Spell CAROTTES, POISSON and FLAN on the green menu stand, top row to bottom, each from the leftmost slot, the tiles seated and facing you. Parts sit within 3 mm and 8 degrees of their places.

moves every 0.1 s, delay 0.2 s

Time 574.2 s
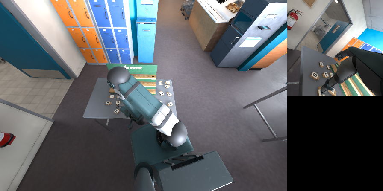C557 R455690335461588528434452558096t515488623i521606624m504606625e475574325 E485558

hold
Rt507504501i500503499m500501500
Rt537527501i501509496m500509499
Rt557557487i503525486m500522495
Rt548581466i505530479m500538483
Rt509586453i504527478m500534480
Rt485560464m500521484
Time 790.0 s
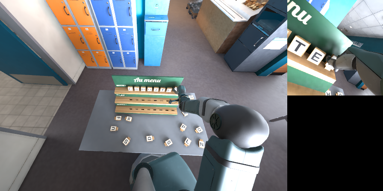C557 R571660368505584554524447581000t551560611i521542564m504550621e556556271 E570558

R499504498504499497500
R500503499
hold
hold
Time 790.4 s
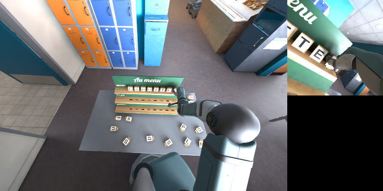C557 R571662367508580559520441578000t551560611i521542564m504550621e557559273 E570558

hold
Rt506490504m500499501
Rt503489505
Rt502489505
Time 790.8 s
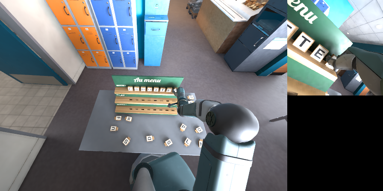C557 R571662367508580559520441578000t553558612i521542564m504550621e557559273 E570558

Rt503489503m500501501
hold
Rt501496500m500502501
Rt502496500
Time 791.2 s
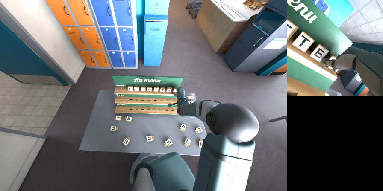C557 R571662367508580559520441578000t556545617i521542564m504550622e557559273 E570558

Rt502496500
Rt501496501
hold
Rt501496501
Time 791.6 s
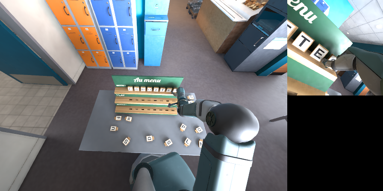C557 R571662367508580559521441578000t556543617i521542564m504551623e557559273 E570558

Rt501496501
Rt500499500
hold
R500499497t499504499
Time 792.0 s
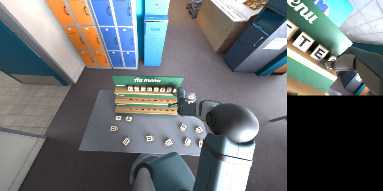C557 R571662367508580559520441578000t557539618i521542564m504551623e557559273 E570558

R501499488498500500500t499504499
R503499477494501501500
R508501470488503503500t498502500
R513505466482504506500t498502500m501501501
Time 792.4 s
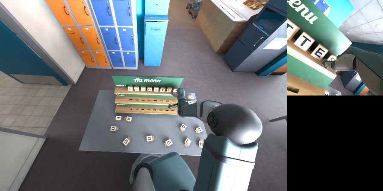C557 R571662362508582556521444580000t556542617i521542564m504551623e557556270 E570558

R516510467478505507500
R518512468477506507500
R520514469476507508500t499501500
R520515469475507509500
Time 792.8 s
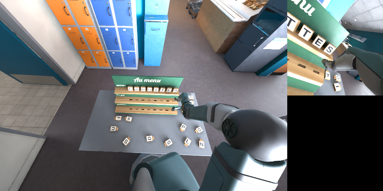C557 R578667346502596527533474591000t554544617i521542564m505552624e559548262 E570558

R521515469475507509500
R521516468476507509500
R521517467476508509500
R521518467477508510500
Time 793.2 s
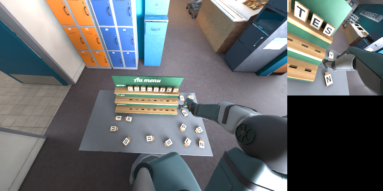C557 R584673334491600497542507590000t553544618i521542564m505552624e563547259 E570558

R521519467477508510500
R520521467478508510500
R518521469479508510500
R516522473482507509500
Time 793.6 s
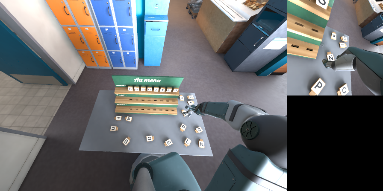C557 R591681319475591467549541577000t553545617i521542564m505552624e570552262 E570558

R511521480488505506500
R506518488493503504500
R502510494
R501504498499500501500
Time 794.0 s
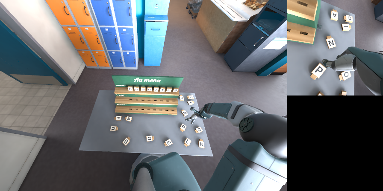C557 R595689309463580453549559563000t553545617i521542564m505552624e577560266 E570558

R500500500
hold
hold
R500500500500500500500t497502500m500498498
Rt504503497m500492495
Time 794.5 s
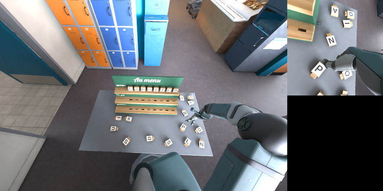C557 R596690309463580452549560563000t553545617i521542564m505552624e577560266 E570558

Rt504503497m500493495
Rm500494495
Rt503502498m500497496
Rt503502498m501498496
Rt503502498m501498496
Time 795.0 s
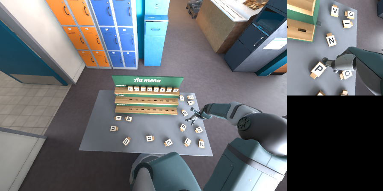C557 R596690309463580452549561563000t556548615i521542564m504544617e577560266 E570558

Rt503502498m500498497
Rt503502498m500499498
Rt503501498
Rt503501498
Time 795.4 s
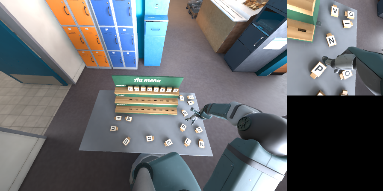C557 R596690309463580452549560563000t561550612i521542564m505541613e577560266 E570558

Rt503501498
Rt503501498
R499500499t501497501
R494501494t501497500
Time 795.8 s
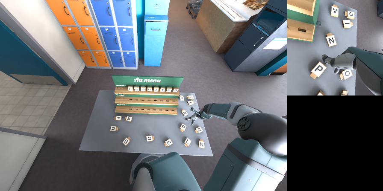C557 R596690309463580452549560563000t565551610i521542564m505541612e577560266 E570558

R488503489500501500500
R484505485t500499500
R482507484500501500500
R485512486500501500500t500501500
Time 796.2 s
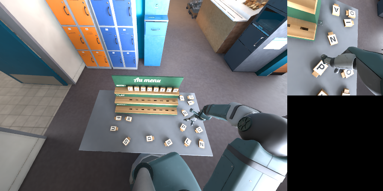C557 R592691306462580453550561562000t566548610i521542564m505541612e576559266 E570558

R489516489500501500500t500501500
R494517494500501500500
R498516498t500499500
R500512500
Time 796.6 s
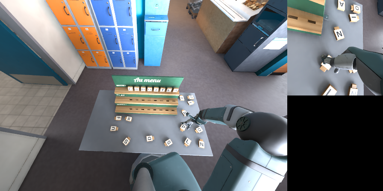C557 R587696301462580453550560562000t566549610i521542564m505541612e575560267 E570558

R500509500
R499506501
R498505501500499500500t500501500
R498503502
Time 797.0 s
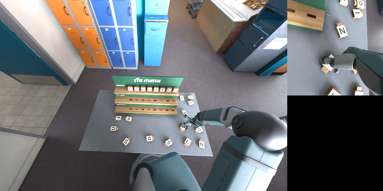C557 R586701301462580453551560562000t566548610i521542564m505541612e576563269 E570558

R498502501
R499501501t500499500
R500502500
Rm500501501
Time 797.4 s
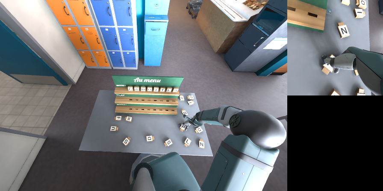C557 R586702301462580453550561562000t566549610i521542564m505541611e576564270 E570558

Rt500501500m500503502
Rt500501500m500504503
hold
Rt500499500m500505504
Rt491508501
Rt491508501
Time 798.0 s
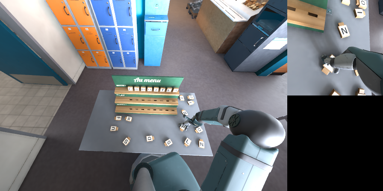C557 R586702302462580453550560562000t566549610i521542564m505540611e576564270 E570558

Rt491508501
Rt492507500m500504503
Rt492508500
Rt492508499m500503502
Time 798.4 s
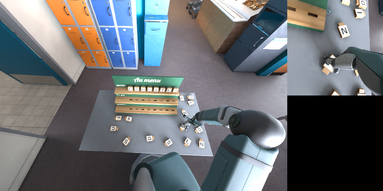C557 R586702302462580453550560562000t557555612i521542564m505541612e576564270 E570558

Rt492508499m500503501
Rt494506499m500502500
Rm500501499
Rm500500499
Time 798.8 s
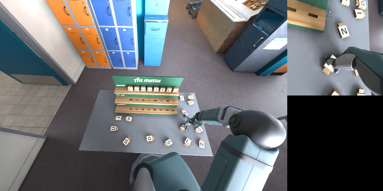C557 R586702302462580453550560562000t556556612i521542564m505542612e576564270 E570558

Rm500499500
Rm500498500
Rt496504499m500497500
R500502499
R500500499
R499496499
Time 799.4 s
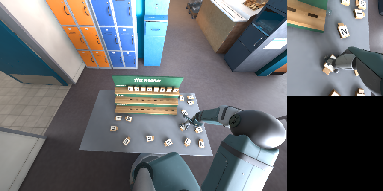C557 R586702302462580453550560562000t556555612i521542564m505541612e576564270 E570558

R500492499t496504500m500500499
R500489500m500501499
R500487500m500502500
R500487500m500502500
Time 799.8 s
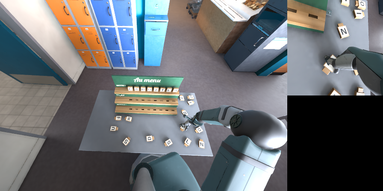C557 R586700301462580453550560562000t556557612i521542564m505541612e575562269 E570558

hold
Rt496503499m500499500
R500500500
hold
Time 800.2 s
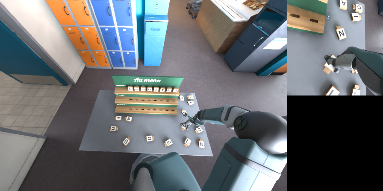C557 R586696301462580453550560562000t556557612i521542564m505544612e574559267 E570558

Rt492506498m500505504
Rt491508497
Rt491510497m500505503
Rt492508497m500504503
